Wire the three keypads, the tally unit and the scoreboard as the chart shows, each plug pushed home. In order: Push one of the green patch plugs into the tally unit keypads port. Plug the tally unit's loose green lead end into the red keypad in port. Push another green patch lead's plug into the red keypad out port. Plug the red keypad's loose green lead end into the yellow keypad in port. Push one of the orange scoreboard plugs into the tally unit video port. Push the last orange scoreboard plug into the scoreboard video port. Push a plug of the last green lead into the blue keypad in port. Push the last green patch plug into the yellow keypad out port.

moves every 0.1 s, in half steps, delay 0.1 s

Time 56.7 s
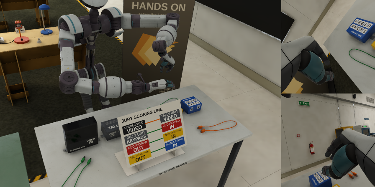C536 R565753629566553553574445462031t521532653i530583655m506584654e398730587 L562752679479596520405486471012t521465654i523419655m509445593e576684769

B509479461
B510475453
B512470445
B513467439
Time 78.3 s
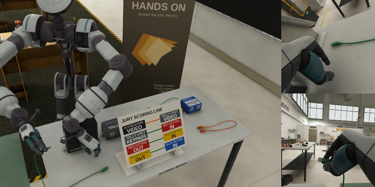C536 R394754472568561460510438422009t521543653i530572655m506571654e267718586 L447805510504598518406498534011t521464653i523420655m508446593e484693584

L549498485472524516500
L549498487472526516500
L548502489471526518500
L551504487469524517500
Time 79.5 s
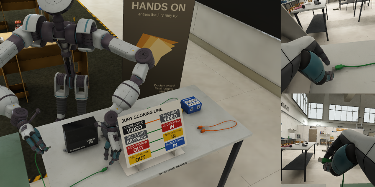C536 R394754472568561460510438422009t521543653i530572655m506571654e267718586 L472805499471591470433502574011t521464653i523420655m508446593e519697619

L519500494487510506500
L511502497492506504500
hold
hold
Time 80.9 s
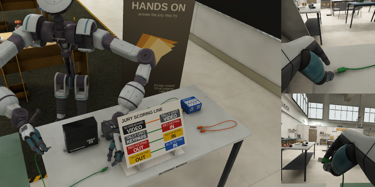C536 R394754472568561460510438422009t521543653i530572655m506571654e267718586 L476806498464586465438506578011t521464653i523420655m508446593e522700624

L473522478
L473522478500498500500
L479522480e480508470
L482522485t500499500i500501500
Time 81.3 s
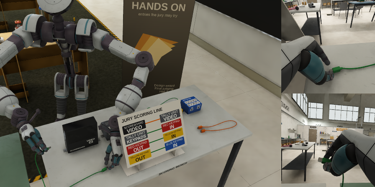C536 R394755472568561460510438422009t521543653i530572655m506571654e267718586 L472810494464587465437505578011t521464653i523420655m508446593e518703619

L487518489t500496500i500505500
L489514494t500496500
L495510496t499496500i500505500
Lt499497500i500505500
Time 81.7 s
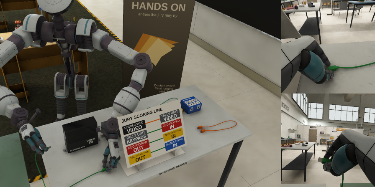C536 R394754472568561460510438422009t521543653i530572655m506571654e267718586 L469813492464586465437505578005t522461653i524423655m508446593e516704615

Lt499498500i501505500
L501508498500500500500t499497500i501505500
Lt499500500i501503499
R501498498 L501506498t499495499i501506498m500500498
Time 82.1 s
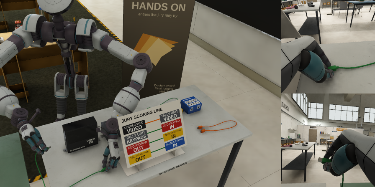C536 R394755472568561460510438422009t521543653i530572655m506571654e267718586 L469813492464586465437505578001t523458653i524428656m508446593e515704615

R498492506499496502500 L501496498t499491497i501510496m500501496
R494482511501490504500 L500480500500498500500t499490497i501510496
R492474518500486506500 L496456501503498505500t500489497i501511497m500500496
R491466522499482508500 L490438505506496508500t501493498i501507498m500500496e511462512
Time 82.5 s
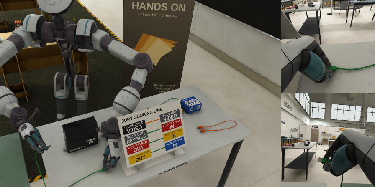C536 R393753473569563463514438423009t521543653i530572655m506571654e266716586 L469811492464586465436504577000t521458653i524429654m508447589e516704615

R490468530501480511500 L482438511509492516500t502494499i501506499m500500496e509456509
R488464530500478513500 L476444515514490522500t502496499i501504499m500500496e509458509
R487466532500476513500 L471450518518488529500t502494498i501506498m500500496e508462509
R490466530500476513500 L466454518519486532500t501493498i501507498m500500496
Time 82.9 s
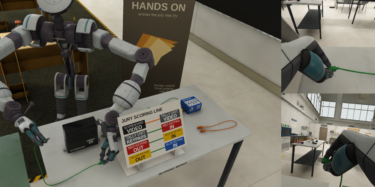C536 R391746480568568472529440426009t521543653i530572655m506571654e261706587 L464799495455584469433491573000t522458653i524429655m508446584e518696618

R490464530500476513500 L463454517519484532500t501492498i501508497m500499497
R489468532502478513500 L464456520521486532500t501491498i501509497m500499498
R489472534501478515500 L463454522521486532500t502489497i502510496m500499498
R491468533501478515500 L464452520520486534500m500499498
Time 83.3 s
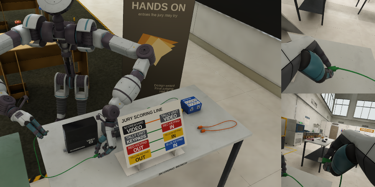C536 R389740487565574483546443432009t521543653i530572655m506571654e257696588 L457789499440576474430466563000t522458653i524429655m508445580e520691620

R491472533501478515500 L464454520521486532500
R492478531503478516500 L464458520521486532500i501510497e507484511
R491480528503480516500 L461456521519486532500e507486511
R491486528503482516500 L463456522518486534500e508490513
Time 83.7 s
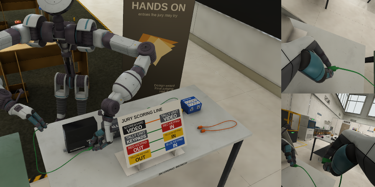C536 R387736494559581492561450439009t521543653i530572655m506571654e256686588 L449780503427564477434443549000t522457653i524429655m508444578e521688622

R492486531503484518500 L463456522520486534500
R493490534504484518500 L463456522520486534500
R494492532504482520500 L463456522521486532500
R494498532504482520500 L463458522519484532500
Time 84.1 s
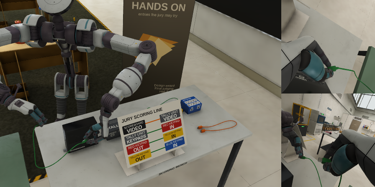C536 R385734499550586499572457445009t521543653i530572655m506571654e257675589 L441771507417551476444426536000t522457653i524429655m508444578e523686624

R493502534503484522500e516456501 L461458521518486534500
R493504534505486523500 L461458523520486534500
R493504534505486523500 L461456523520486534500
R493506534505486523500 L461458523519486532500
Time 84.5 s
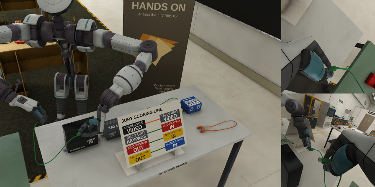C536 R382734506537593506583470452009t521543653i530572655m506571654e260667589 L433762511410535473459411519000t522457653i524429655m508444578e524687627

R494508532504486520500 L463460522519486532500
R494508530504488520500 L463460522519486532500
R495510528504490518500 L465462522517488531500
R496508526503490518500 L466464518514488528500
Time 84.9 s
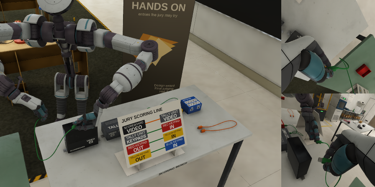C536 R380737514521597512591486460009t521543653i530572655m506571654e264659589 L425752516408518466481402501000t522457653i524429655m508444578e525688630

R496510524503492516500 L471468518513490525500
R497508520503492516500 L473472516512490521500t503491498i501508498e504496508
R497508516502494513500 L477476513511492518500t503492498i501507498
R498506512501494509500 L477476511509494518500t502496499i501504499
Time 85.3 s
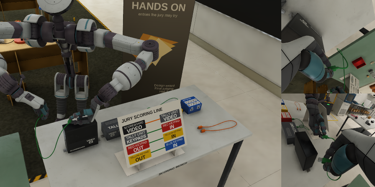C536 R379738518509598515594496465009t521543653i530572655m506571654e268653589 L419745519409506460497400491000t523457653i524429655m508444578e527688632

R497504509502496507500 L482482509509494516500i501505498m500500501
R497502508502498507500 L487486508506496513500m500500502
L492492506504498508500t500496499
Lm500500502
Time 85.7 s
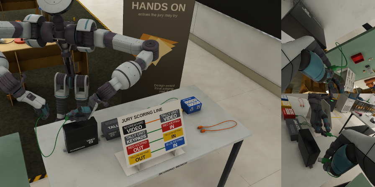C536 R378739520504599516594502467009t521543653i530572655m506571654e270651589 L416741521410499457507401486001t524458653i524428655m508444580e527688633

L500500500500500500500
R500502500
hold
hold
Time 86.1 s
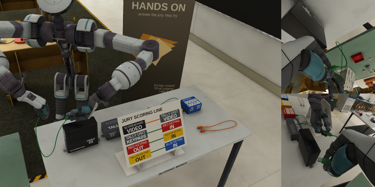C536 R378739520504599516594502467009t521543653i530572655m506571654e271650589 L416741521410499456508401485001t524458653i524428655m508444581e527688633

hold
hold
B500501501
B499504503
L500500500 B498507507
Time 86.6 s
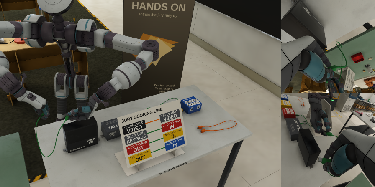C536 R378740520504599516595502467009t521543653i530572655m506571654e271650589 L416741521410499456508401485001t524458653i524428655m508444581e527688633

B497511511
B495515514
B494519517
B493523521
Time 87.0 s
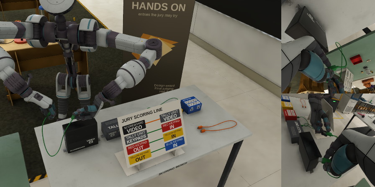C536 R388740522503599516595502470009t521543653i530572655m506571654e277650587 L426741524411499453508401486001t524458653i524428655m508444581e533688638

B493526524
L502500501 B492529527
B491531529
B489534532
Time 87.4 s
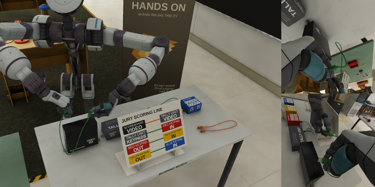C536 R408740525502599516597502476009t521543653i530572655m506571654e295650584 L445741529414499448509401486001t524458653i524428655m508444581e546688651

B489536534
B488538536
B488539537
B487541538
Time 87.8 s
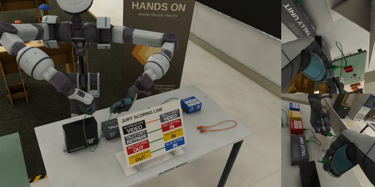C536 R442739535501599517599502486009t521543653i530572655m506571654e320650581 L478741543420499440511401487001t524458653i524428655m508444581e564688672

B487541539
B487542539
B487541539
B487541539
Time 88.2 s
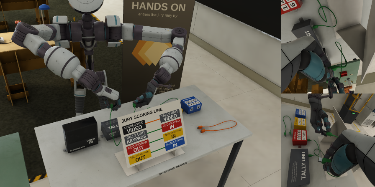C536 R476740548499599517600502497009t521543653i530572655m506571654e349650581 L511741560427499431512401488001t524458653i524428655m508444581e582688697

B488540538
B488540537
B489538535
R498500499501500498500 B489536534
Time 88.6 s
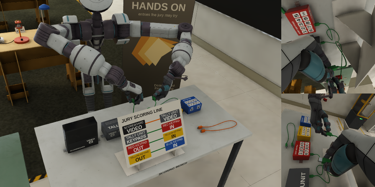C536 R507740564497599516600502508009t521543653i530572655m506571654e377650584 L541741580435499424513401490001t524458653i524428655m508444581e597688724

B490533532
B490531529
B491528526
R498500499 B492525524
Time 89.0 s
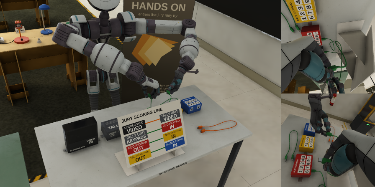C536 R528740578496599516599501516009t521543653i530572655m506571654e401651588 L561741597441499419514401491001t524458653i524428655m508444581e607688748

B494522521
B495519517
B496515513
Lt499495498i500504499 B497511510
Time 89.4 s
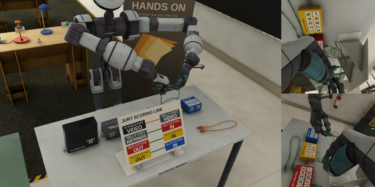C536 R546740591495599516598501522009t521543653i530572655m506571654e416651592 L577741612446499416514401492001t524458653i524428655m508444581e612688764

B498507507
hold
hold
hold
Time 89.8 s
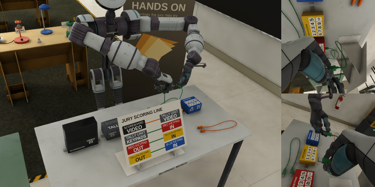C536 R550739595495599516597501524009t521543653i530572655m506571654e422651594 L581741616448499415515401492001t523457652i524428655m508444581e614688770

hold
hold
hold
hold
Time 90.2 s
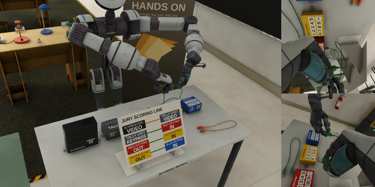C536 R549740594495599516597501523009t521543653i530572655m506571654e421651594 L580741615448499415514401492001t523457652i524428655m508444581e614688770

hold
hold
hold
R503524497 L502522501
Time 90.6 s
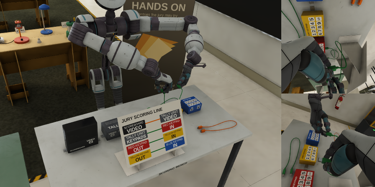C536 R549740595495599516597501523009t521543653i530572655m506571654e422651594 L581741615448499415514401492001t523457652i524428655m508444581e614688770

R506550494 L503546503
R509580491 L503572505
R511590485 L505578504
R512600483 L505578504
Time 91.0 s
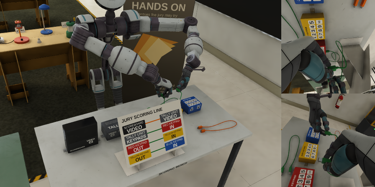C536 R551750593495599516597501524009t521543653i530572655m506571654e424656593 L581751616448499415514401492001t522457652i524428655m508444581e614691769

R509604484 L505572504e501518485
R511606487498498499500 L501564503
R511606487 L501554503
R511608487 L501548504
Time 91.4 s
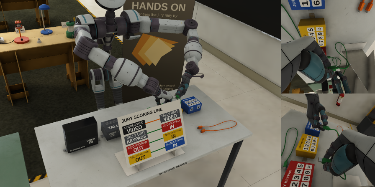C536 R553771590495599516597501525009t521543653i530572655m506571654e429669591 L582764616448499415514401492001t522457652i524428655m508444581e614695767

R509602484497500501500 L503538503
R509588486 L502522501
R508580490
R504570493
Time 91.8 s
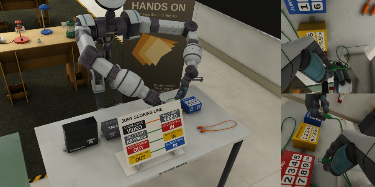C536 R555789587494599515597502525009t521543653i530572655m506571654e435684590 L582771617448499415514401492001t522457652i524428655m508444581e614698765

R504562493
R504550495
R501542496500500500500
R501524498
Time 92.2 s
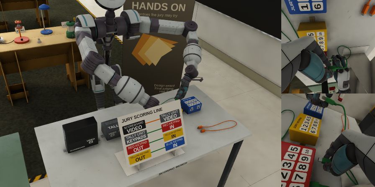C536 R556802586494599515597502525009t521543653i530572655m506571654e438694591 L582771617448499415514401492001t522457652i524428655m508444581e614698765

hold
Lt501496500
hold
hold
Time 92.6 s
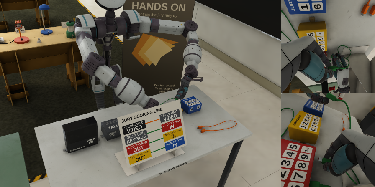C536 R556804586494599515597502525009t521543653i530572655m506571654e439696592 L582771617448499415514401492001t522458653i524428655m508444581e614698765

hold
hold
L501500498
hold
hold
